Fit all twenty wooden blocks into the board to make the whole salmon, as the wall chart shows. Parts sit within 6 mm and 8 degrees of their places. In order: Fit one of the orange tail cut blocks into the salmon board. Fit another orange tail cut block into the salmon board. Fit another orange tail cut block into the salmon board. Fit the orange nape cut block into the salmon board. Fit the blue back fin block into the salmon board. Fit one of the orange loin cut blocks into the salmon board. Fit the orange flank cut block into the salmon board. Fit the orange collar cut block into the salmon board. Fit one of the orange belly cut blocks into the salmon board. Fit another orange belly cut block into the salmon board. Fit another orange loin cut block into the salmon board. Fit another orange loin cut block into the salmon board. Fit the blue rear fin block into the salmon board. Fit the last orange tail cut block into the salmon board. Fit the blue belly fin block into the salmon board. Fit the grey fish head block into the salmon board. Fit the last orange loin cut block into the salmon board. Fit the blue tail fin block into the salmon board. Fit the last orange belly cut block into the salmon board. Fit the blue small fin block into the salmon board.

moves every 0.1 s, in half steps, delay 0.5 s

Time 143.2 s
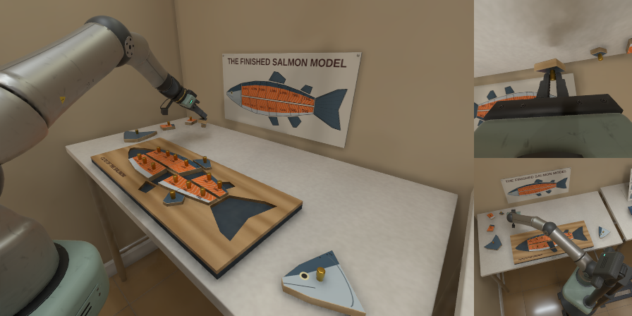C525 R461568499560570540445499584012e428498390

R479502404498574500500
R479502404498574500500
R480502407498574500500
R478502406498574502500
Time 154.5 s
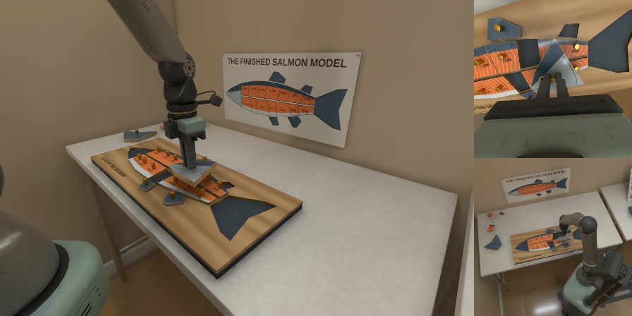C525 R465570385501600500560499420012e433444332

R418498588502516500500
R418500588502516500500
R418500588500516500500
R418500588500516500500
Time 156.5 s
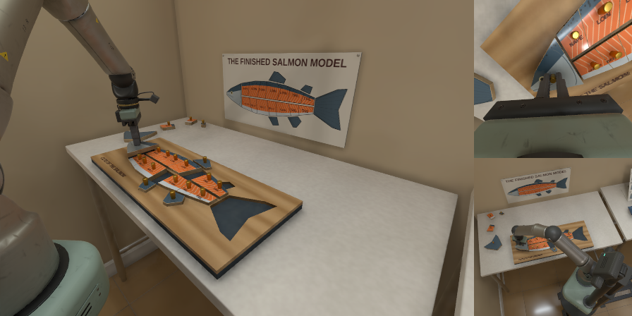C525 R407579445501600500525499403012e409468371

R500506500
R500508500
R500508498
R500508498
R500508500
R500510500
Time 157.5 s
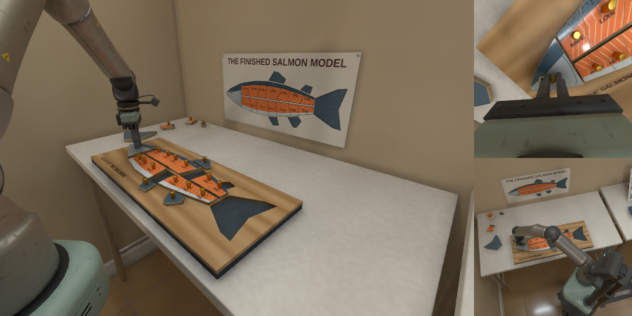C525 R407581445501600500525500403012e409469372

R500502500500500500512
hold
hold
hold
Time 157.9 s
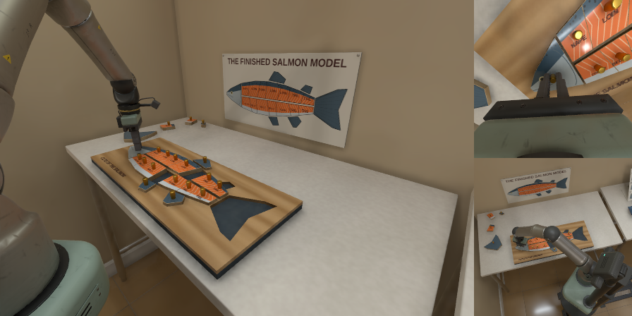C525 R407583445501600500525499403012e409470373

R500498500
R500492500
R500484500
R500462500
R500438500
R500420500
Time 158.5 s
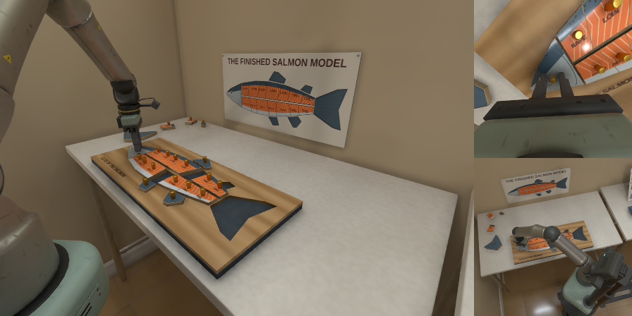C525 R407583445501600500525499403024e409470373

R500416500
R500424500
R500438500
R500464500
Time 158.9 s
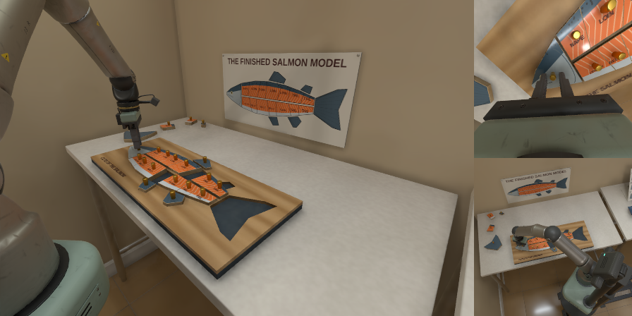C525 R407579445501600500525500403024e409468371

R500486500
R500496500
hold
hold
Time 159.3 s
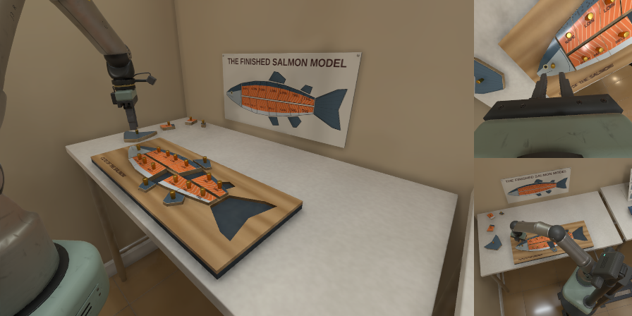C525 R407562445501600500525500403024e409462365

hold
R500506500
R500518500e506518501
R500534500e506536501
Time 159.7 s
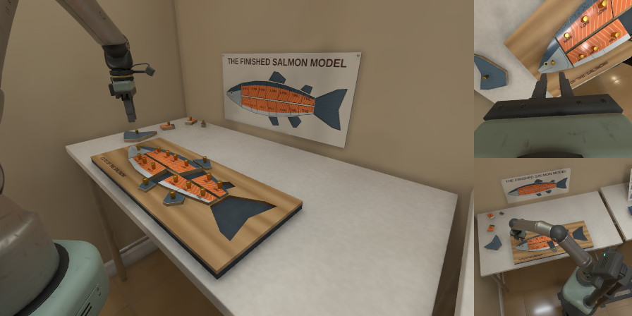C525 R407557445501600500525499403024e410460363

R500546500e502544500
R500548502e498544502
R500546500e498542502
R500538500e500538498
R500522500e501530496
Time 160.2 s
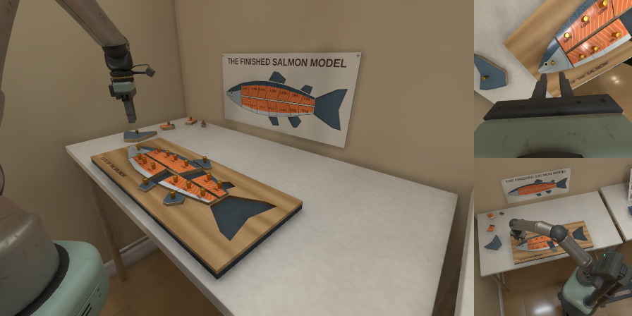C525 R407558445501600500525500403024e410462363

Re501514496
hold
hold
hold
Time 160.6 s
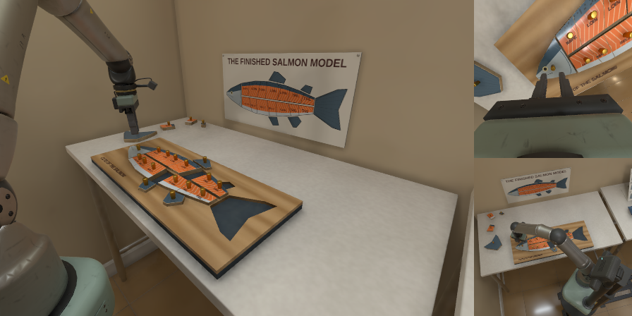C525 R407569445501600500525499403024e410471364

hold
R499500506500504502508
R500500516499510506500
R501502538498520514500
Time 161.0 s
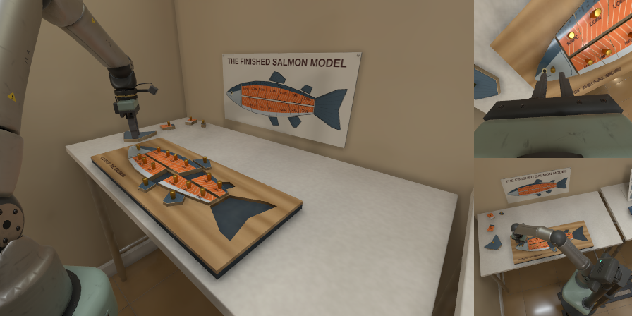C525 R407571445501600500525500403024e410475363

R502502559497530520500
R504502577499540526500
R501500585500546530500
R502500589504546533500
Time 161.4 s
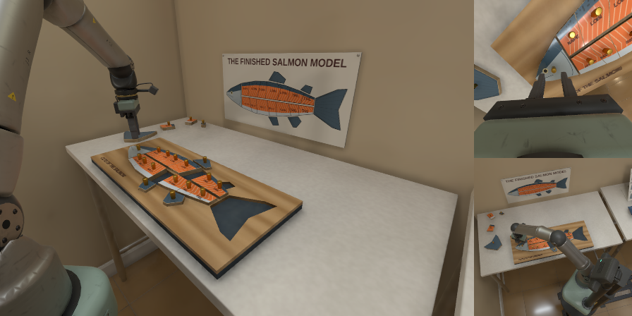C525 R407571446500600500523500403032e410476363

R502500591506546533500
R502500591508548531500
R502502591512548530500
R500500589516548528500
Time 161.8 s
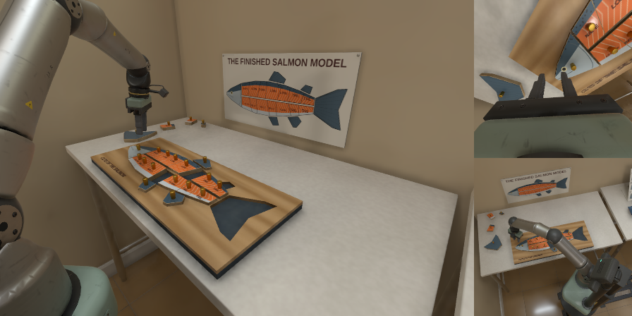C525 R408571460484599500498500400032e414484372

R502500591518550529500
R500500591521548527500
R502500591523548523500
R502498591525548522500
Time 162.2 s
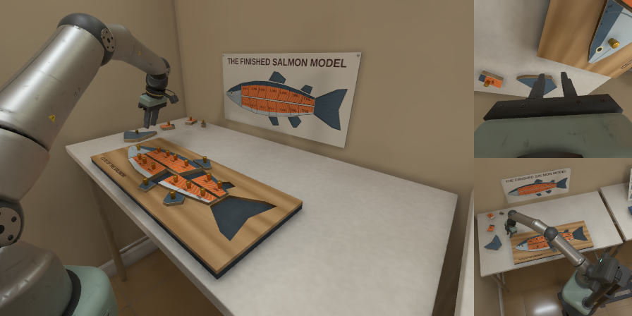C525 R408571480463592514463499407032e422498383

R500498591528548520500
R500500591528548518500
R500498591530548516500
R502500591531548512500
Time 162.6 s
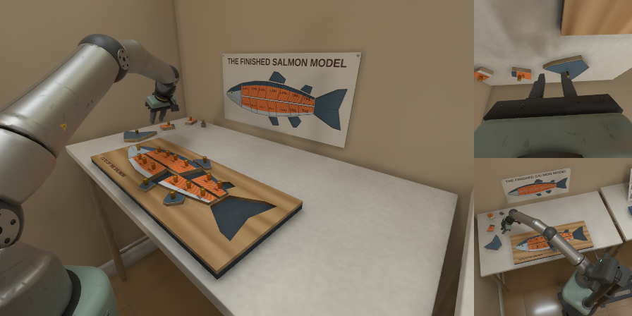C525 R409572500455580540433499426032e426507387

R503502585529548508500
R501508569526538505500
R500512548520526503500
R499516526512516502500
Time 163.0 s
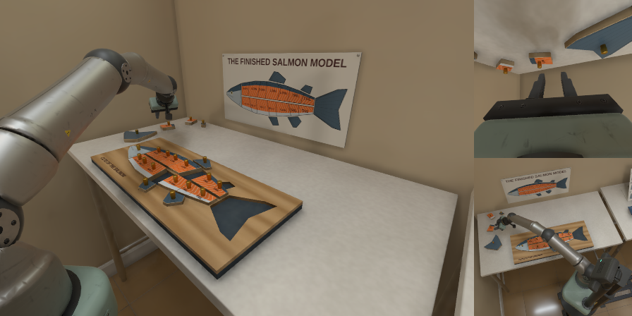C525 R409571519465563569411499455032e424513390

R494514511
R499506504
hold
R498500500
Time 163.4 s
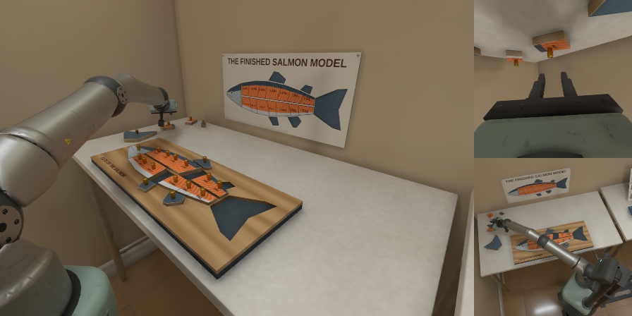C525 R410573536485547587401499483032e417528395

hold
hold
hold
hold
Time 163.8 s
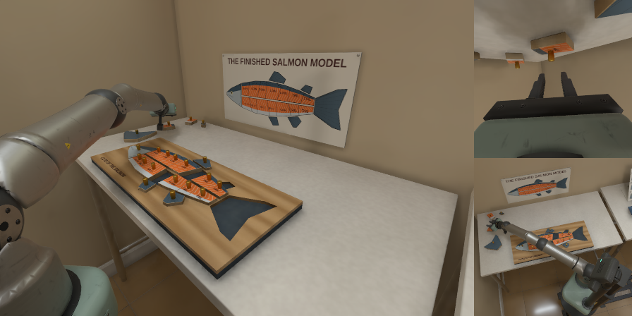C525 R410575538489544589401500488032e414536396

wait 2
R500512500
R500524498
R500532498
R502532500
R502530500
R500522500
R500510500
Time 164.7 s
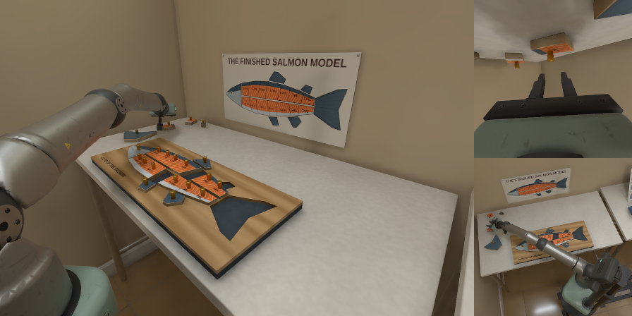C525 R409576538489544589401500488032e414536396

R500508500
hold
hold
hold
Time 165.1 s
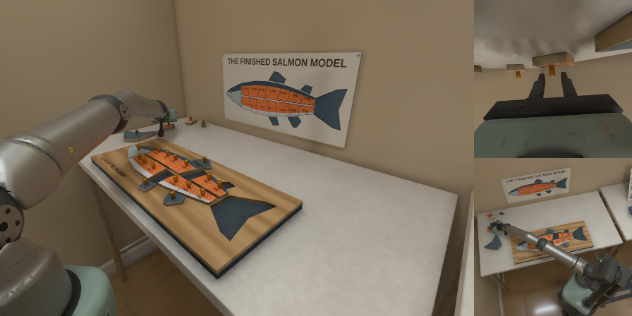C525 R409583538489544589401500488032e415539397

R500500500500500500468
hold
hold
hold
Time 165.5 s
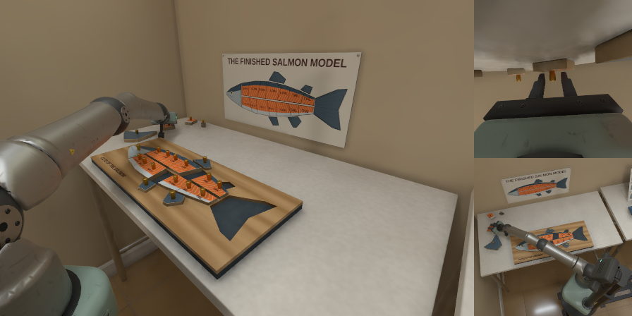C525 R409585538489544589401500488032e415540397

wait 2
R500492500
R500482498
R501460494500498500500
R508448489500492500500
R521458477498482500500
